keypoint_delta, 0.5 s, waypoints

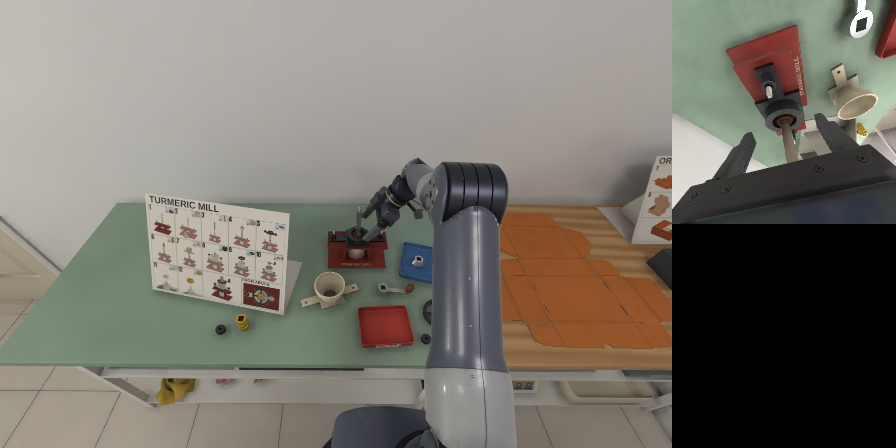R 94 639 619, -53 85 0, 0 0 -100, 86. Base. Camera 781, 0 71 70, 100 0 0

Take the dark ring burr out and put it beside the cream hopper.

R476537499500500500500500500 B500500500
